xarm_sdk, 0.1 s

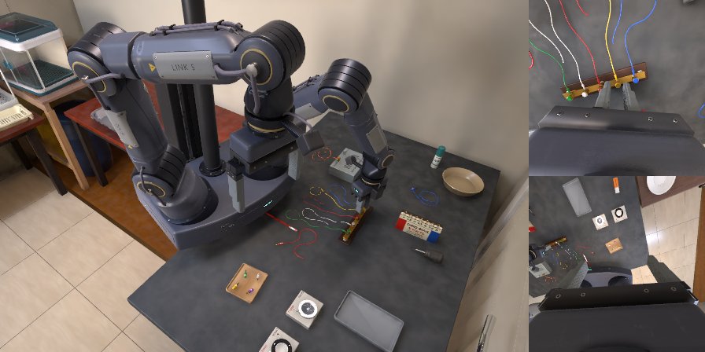R 415 -150 486, 0 0 -100, 0 -100 0, 110. L 348 325 51, 0 0 -100, 13 99 0, 22. Base. Camera 723 -421 882, -56 48 -67, 64 77 1
right.set_servo_cartesian([414.7, -150.4, 486.1, 180.0, 0.1, 0.0])
right.set_gripper_position(850)
left.set_servo_cartesian([348.3, 325.0, 51.4, 179.8, 0.1, 172.5])
left.set_gripper_position(167)
base.move(0.0, 0.0, 0.0)

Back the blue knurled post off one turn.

right.set_servo_cartesian([415.0, -150.3, 486.2, 179.9, 0.1, 0.0])
left.set_servo_cartesian([347.7, 327.7, 52.4, 179.8, 0.1, 143.2])
base.move(-0.1, 0.1, 0.0)
